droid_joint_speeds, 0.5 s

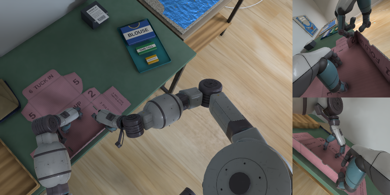R joints 77 32 -69 119 18 -83 65, 673 25 81, 17 3 -98, 97 17 17, 12, tips 24 33 133, 27 77 134, 8 54 91. L joints 74 30 -43 78 79 -77 -52, 795 125 23, 0 0 -100, -17 99 0, 71, tips 21 -14 153, 30 -106 155, 6 -104 154. Torso joints 450. Base. Camera 312 320 1509, 20 -35 -91, -71 -70 11

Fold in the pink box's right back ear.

[0.25, 0.25, 0.06, -0.38, 0.86, 0.89, -1.05, 0.82, 0.001, -0.009, 0.001, -0.002, 0.020, 0.002, 0.000, -0.001, 0.003, 0.00, 0.00, 0.00, 0.00, 0.00, 0.00, 0.00, 0.38, 0.000, 0.000, 0.000, 0.000, 0.000, 0.000, 0.000, 0.000, 0.000, 0.002, 0.000, 0.000, 0.000]
